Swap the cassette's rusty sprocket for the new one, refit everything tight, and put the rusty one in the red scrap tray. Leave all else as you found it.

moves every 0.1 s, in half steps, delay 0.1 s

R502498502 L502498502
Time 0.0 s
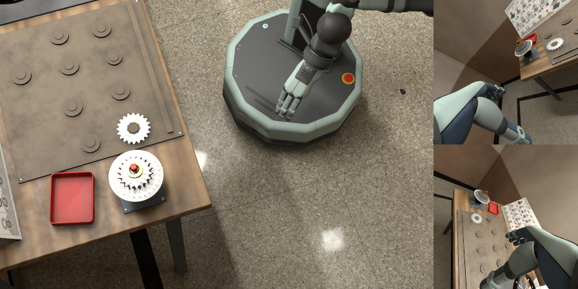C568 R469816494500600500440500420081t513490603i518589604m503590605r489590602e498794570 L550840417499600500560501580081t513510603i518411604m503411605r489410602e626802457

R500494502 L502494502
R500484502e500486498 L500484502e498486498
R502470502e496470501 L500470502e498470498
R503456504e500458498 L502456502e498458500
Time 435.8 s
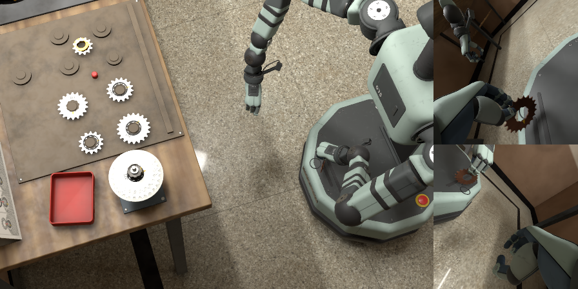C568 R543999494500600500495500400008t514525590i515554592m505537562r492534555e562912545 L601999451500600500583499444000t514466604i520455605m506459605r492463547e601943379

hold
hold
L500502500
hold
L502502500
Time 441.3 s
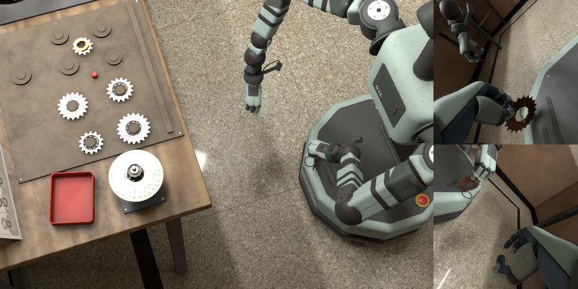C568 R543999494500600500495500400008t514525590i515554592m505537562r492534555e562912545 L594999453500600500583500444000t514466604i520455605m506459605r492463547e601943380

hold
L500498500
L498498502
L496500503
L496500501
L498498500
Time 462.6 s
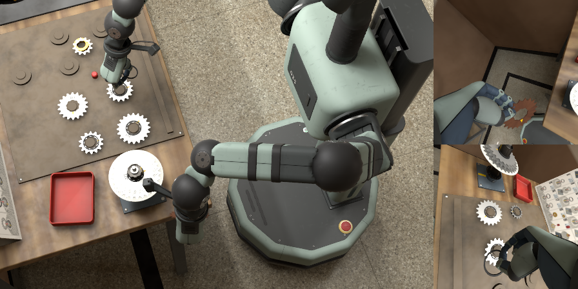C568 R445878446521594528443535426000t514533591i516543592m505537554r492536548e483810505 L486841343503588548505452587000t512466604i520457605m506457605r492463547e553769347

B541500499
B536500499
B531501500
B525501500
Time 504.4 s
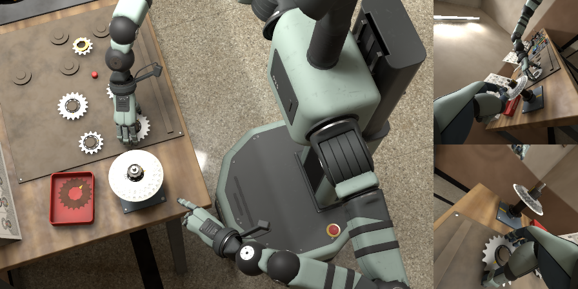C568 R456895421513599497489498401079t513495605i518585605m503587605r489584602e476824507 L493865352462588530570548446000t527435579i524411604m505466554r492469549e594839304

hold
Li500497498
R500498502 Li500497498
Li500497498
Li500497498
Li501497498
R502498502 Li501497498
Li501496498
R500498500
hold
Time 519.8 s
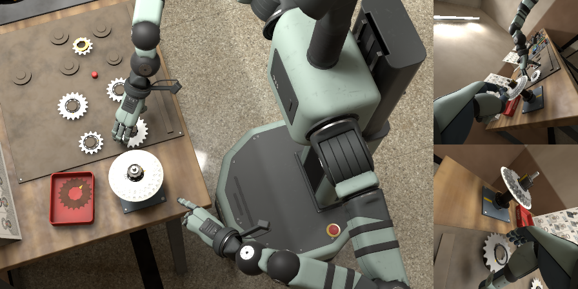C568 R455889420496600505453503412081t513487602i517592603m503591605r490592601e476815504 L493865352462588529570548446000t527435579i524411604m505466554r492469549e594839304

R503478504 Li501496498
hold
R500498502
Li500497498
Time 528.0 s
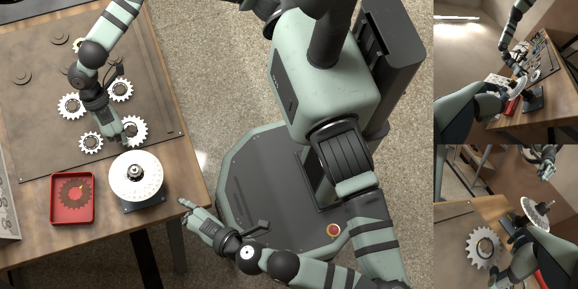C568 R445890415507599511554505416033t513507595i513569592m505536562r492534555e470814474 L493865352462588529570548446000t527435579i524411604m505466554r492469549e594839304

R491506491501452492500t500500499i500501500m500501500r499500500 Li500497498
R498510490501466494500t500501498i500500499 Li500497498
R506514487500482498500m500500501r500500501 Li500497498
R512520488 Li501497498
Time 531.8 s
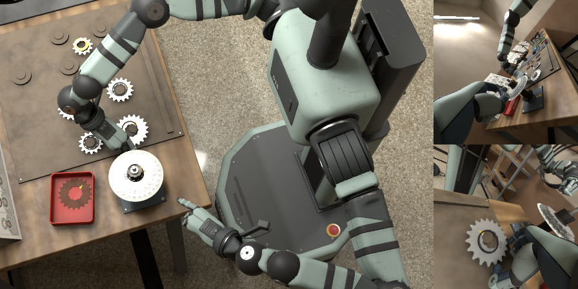C568 R447897412508599513575503434031t513510591i513569591m505537563r492534556e471818460 L493865352462588530570548446000t527435579i524411604m505466554r492469549e594839304

Li501497498
Li501497498
Li501497498
Li500497498
Li500497498
R505500505 Li500497498
R505502507 Li500496498
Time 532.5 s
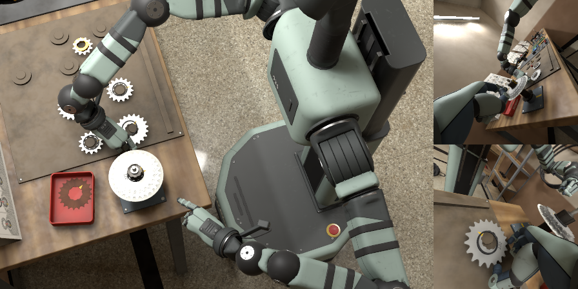C568 R448897413508599513575503434031t513510591i513569591m505537563r492534556e471817461 L493865352462588530570548446000t527435579i524411604m505466554r492469549e594839304

R506500509
R506500509
R507500507i500501500 Li501497498
R507500507 Li501497498
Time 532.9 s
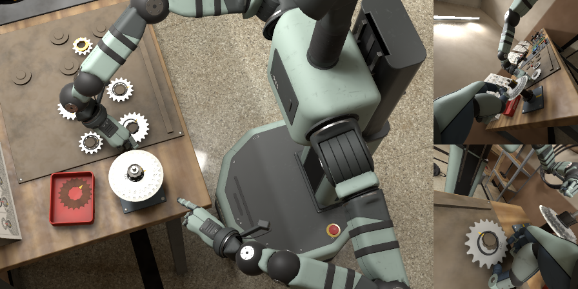C568 R448897414508599513575503434031t513510591i513569591m505537563r492534556e471817463 L493865352462588530570548446000t527435579i523411604m505466554r492469549e594839304

Li501497498
Li500497498
Li500497498
Li500497498
R500498502 Li501496498
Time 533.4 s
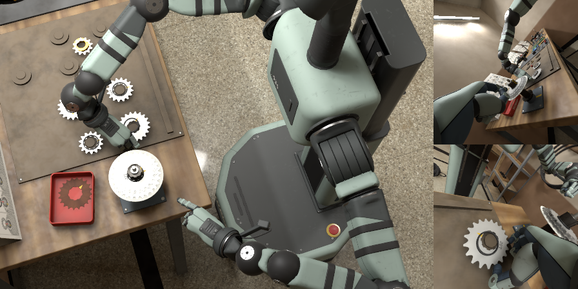C568 R449897414508599513575503434031t513510591i513570591m505537563r492534556e471817463 L493865352462588530570548446000t527435579i523411604m505466554r492469549e594839304

R500496500
R498494498
R495494495
R495490495 Li500497498
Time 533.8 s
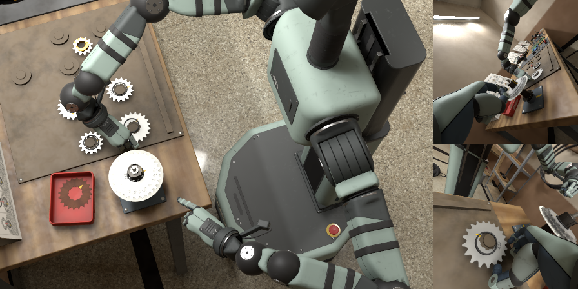C568 R448896414508599513575503434031t513510591i513570591m505537563r492534556e471817462 L493865352462588529570548446000t527435579i524411604m505466554r492469549e594839304

R500480502 Li500497498
R506474511498506502500 Li500497498
R513482520495520505500e494492562 Li500497498
R517492530491532508500 Li501497498
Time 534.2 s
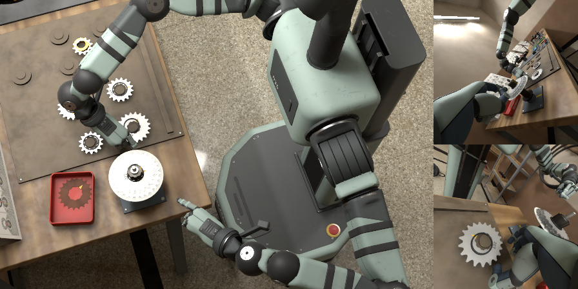C568 R448892414507599512572503431031t513510591i513570591m505537563r492534556e471814469 L493865352462588530570548446000t527435579i524411604m505466554r492469549e594839304

R518498538489540510500 Li501497498
R520498537487544510500 Li501497498
R519498531489538510500 Li500496498
R514500522493526507500
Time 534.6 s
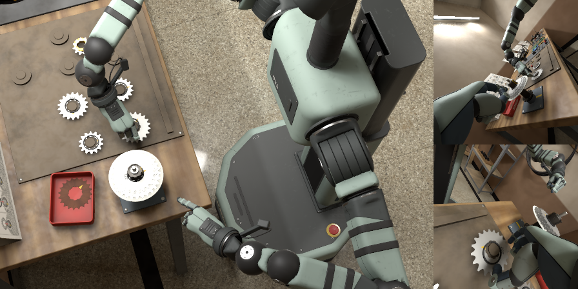C568 R452892421502600503548501412031t513510591i513570591m505537563r492534556e472817495 L493864352462588529569548446000t527435579i524411604m505466554r492469549e594839304

R508500509496512503500
hold
Li501497498
Li501497498
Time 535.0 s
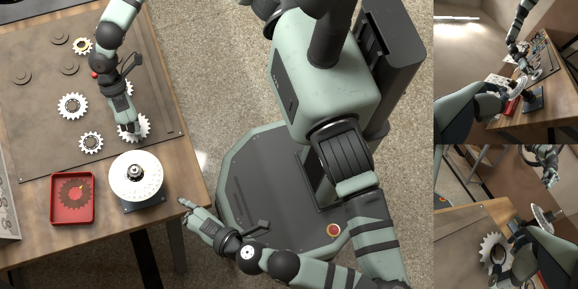C568 R453892423500600500540500408031t513510591i513570591m505537563r492534556e473817498 L493865352462588530570548446000t527435579i523411604m505466554r492469549e594839304

R503500504500494500500 Li501497498
R502502502498480500500 Li500497498
R502504500498466500500 Li500497498
R504508499500456500500 Li500497498
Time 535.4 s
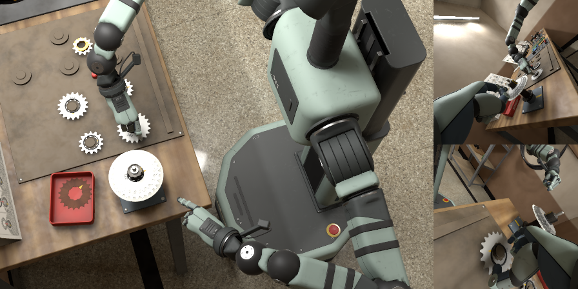C568 R453893423500600500546500411031t513510591i513570591m505537563r492534556e473817497 L493864352462588529570548446000t527435579i524411604m505466554r492469549e594839304

R504508497500454500500 Li501496498
R502504498500462500500
R502502502500472500500
Li500497498
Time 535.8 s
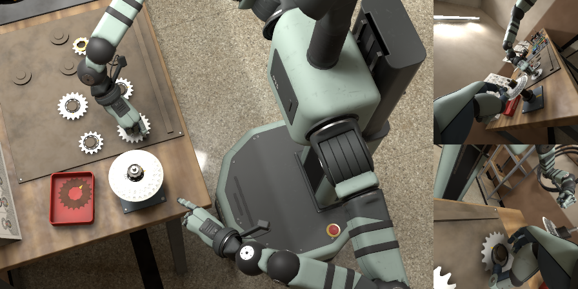C568 R453894422500600500574500432031t513510591i513570591m505537563r492534556e471814484 L493865352462588529570548446000t527435579i524411604m505466554r492469549e594839304

Li500497498
Li500497498
Li500497498
Li501497498
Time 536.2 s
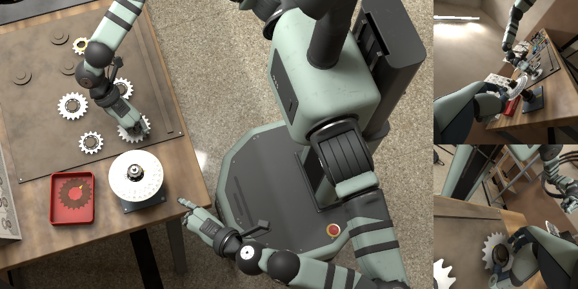C568 R454894422500600500576500435031t513510591i513570591m505537563r492534556e471814483 L493864352462588529570548446000t527435579i524411604m505466554r492469549e594839304

R502504502 Li501497498
R502506502 Li501496498
R502506502
R500504502
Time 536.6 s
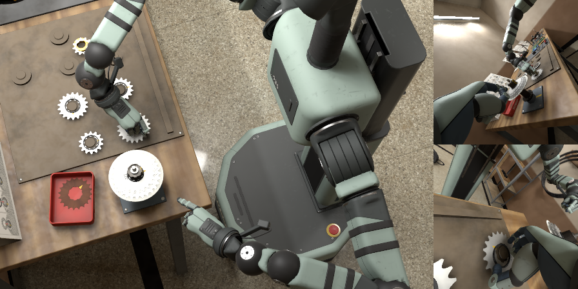C568 R454896422500600500576500435031t513510591i513570591m505537563r492534556e471814483 L493865352462588529570548446000t527435579i524411604m505466554r492469549e594839304

R500502502 Li500497498
Li500497498
Li500497498
Li500497498
Li500497498
R502500502 Li501497498
Re498510498 Li501496498
hold
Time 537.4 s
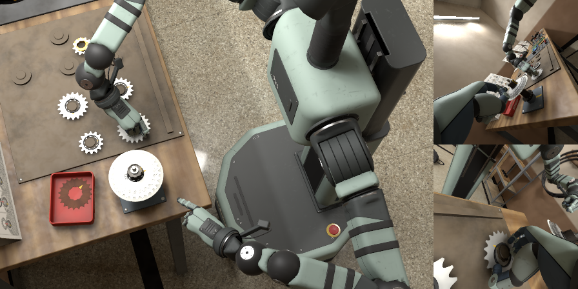C568 R454896422500600500576500435031t513510591i513570591m505537563r492534556e470815483 L493865352462588529570548446000t527435579i524411604m505466554r492469549e594839304

hold
R502500502 Li500497498
R502502502 Li500497498
Li500497498
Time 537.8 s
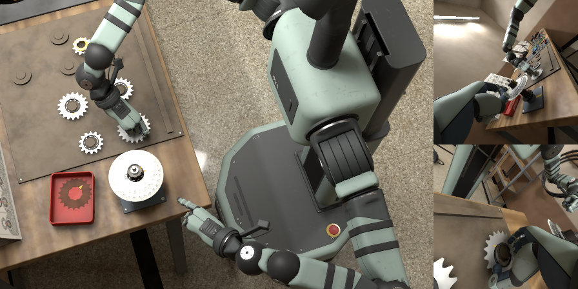C568 R454896422500600500576500435031t513510591i513570591m505537563r492534556e470816483 L493865352462588529570548446000t527435579i524411604m505466554r492469549e594839304

Li500497498
Li501497498
Li501497498
Li501496498
R503498504
hold
R500498502 Li500497498
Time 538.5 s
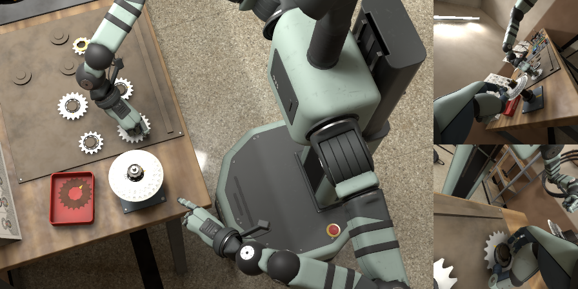C568 R454896422500600500576500435031t513510591i513570591m505537563r492534556e470815483 L493865352462588530570548446000t527435579i524411604m505466554r492469549e594839304

Li500497498
Li500497498
Li500497498
Li501497498
R504498501 Li501497498
R506498499 Li501496498
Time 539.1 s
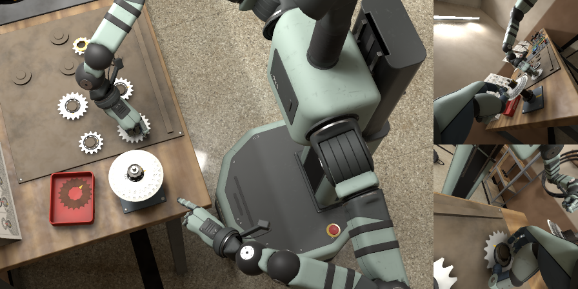C568 R454896422500600500576500435031t513510591i513570591m505537563r492534556e470815483 L493865352462588529570548446000t527435579i524411604m505466554r492469549e594839304

hold
R504498499
R506498499 Li500497498
R506498499 Li500497498
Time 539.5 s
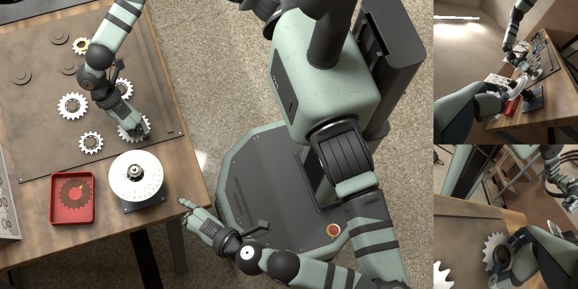C568 R454896421500600500576500435031t513510591i513570591m505537563r492534556e470815483 L493865352462588529570548446000t527435579i524411604m505466554r492469549e594839304

R504498499 Li500497498
R504500499 Li500497498
R506500499 Li500497498
R506498499 Li501497498
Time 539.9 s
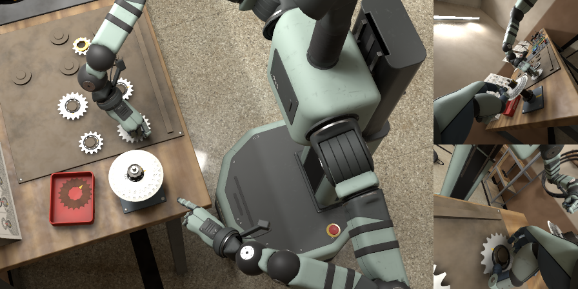C568 R455896421500600500576500435031t513510591i513570591m505537563r492534556e470815483 L493865352462588529570548446000t527435579i523411604m505466554r492469549e594839304

Li501496498
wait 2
R502500502
R504500499 Li500497498
Li500497498
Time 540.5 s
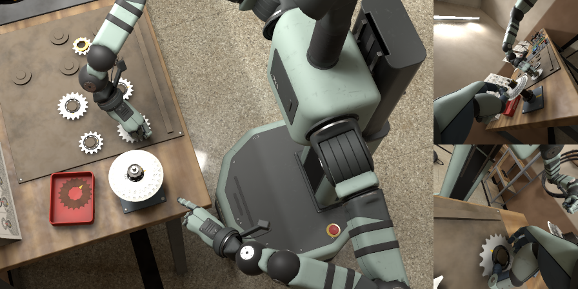C568 R456896420500600500576500435031t513510591i513570591m505537563r492534556e470815483 L493865352462588529570548446000t527435579i524411604m505466554r492469549e594839304

Li500497498
Li501497498
Li501497498
hold
Lt500505507i498497498
Lt498523520i495498499m500500503r500500501
Lt491554527i492499500m500499505r500499503
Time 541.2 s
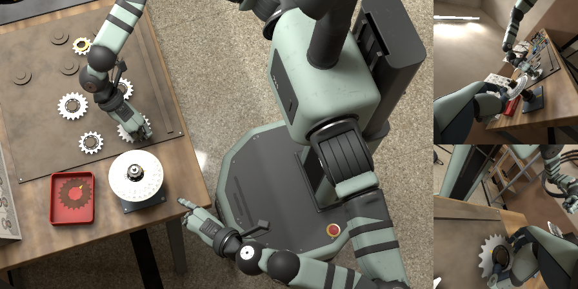C568 R456896420500600500576500435031t513510591i513570591m505537563r492534556e470815483 L493865352462588529570548446000t527440586i522412605m505466554r492469549e594839304

Lt489564519i493499500m500498507r500499504
Lt488554506i494499499r500499504
Lt492532497m500498504r500499503
Lr500499503
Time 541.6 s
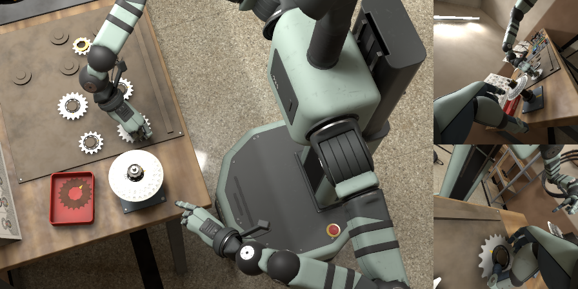C568 R456896420500600500576500435031t513510591i513570591m505537563r492534556e470815483 L493865352462588529570548446050t516501606i514412604m505464561r492468553e594839304

Lt498506498i499498499
Lr500499501
R501498504 L501498506498500500500t499498500i499502500
R501488504 L498496523492506501500t500495501i500505500
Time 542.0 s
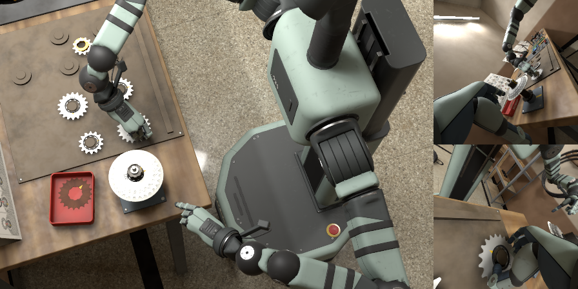C568 R456896420500600500576500435031t513510591i513570591m505537563r492534556e470815483 L493864352462588529570548446058t513510603i513415605m505463562r492466556e594838303

R499478504 L495492543486512500500t500492500i500508495e464400492
R494476503502504498500 L492490562478518502500t500490495i500508490e443376497
R490480504505512493500 L486490577474524502500t500489490i500506489e418374507
R486488502506520489500 L483490582474524502500t500489487i500504490e406388519
